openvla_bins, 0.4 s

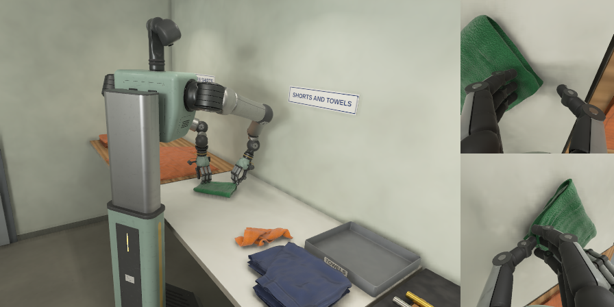R 36 162 1737, -42 91 5, -76 -32 -57, 1, tips 0 -9 146, 23 0 145, 0 9 148, -23 0 145. L -169 152 1793, -1 97 26, -55 -22 80, 67, tips 0 43 145, 23 -42 147, 0 -41 146, -23 -42 147. Base. Camera 722, 5 -95 -30

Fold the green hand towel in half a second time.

129 129 128 128 128 128 1 128 128 128 128 128 128 128 128 128 128 128 128 128 128 128 128 128 128 136 128 128 128 128 128 128 128 128 128 128 128 128 128 128 128
